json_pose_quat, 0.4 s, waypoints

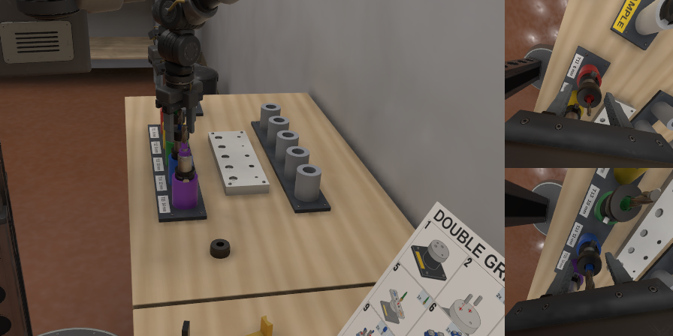R 342 6 150, 1 1 -100, 85 52 1, 59. L 386 302 151, 0 0 -100, 100 9 0, 59. Base. Camera 42 -1226 738, 33 82 -47, 94 -34 6
{"right": {"position": [0.342, 0.006, 0.150], "rotation": [0.002, 0.488, 0.873, 0.004], "gripper": 0.059}, "left": {"position": [0.386, 0.302, 0.151], "rotation": [0.000, 0.673, 0.740, -0.001], "gripper": 0.059}, "base": [0.000, 0.000, 0.000]}

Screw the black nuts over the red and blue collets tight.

{"right": {"rotation": [-0.001, 0.168, 0.986, 0.003], "gripper": 0.019}, "left": {"rotation": [0.001, 0.390, 0.921, -0.001], "gripper": 0.019}}
